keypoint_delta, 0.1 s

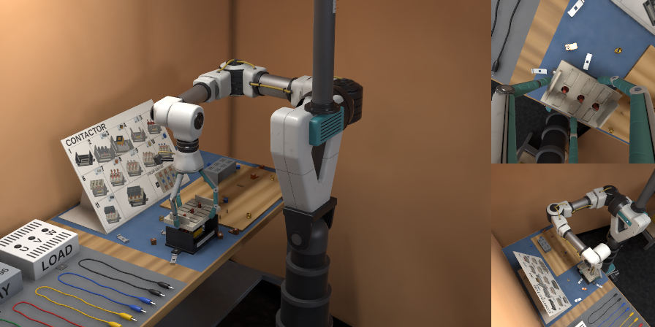R -142 975 1750, 0 100 0, 50 0 87, 108, tips 0 -57 199, 53 33 200, -52 32 200. Base. Camera 1886, 1 42 91, 100 -2 0

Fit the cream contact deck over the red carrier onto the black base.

R500509500507500514492499488t500511499i477491499m524491498 B500500500
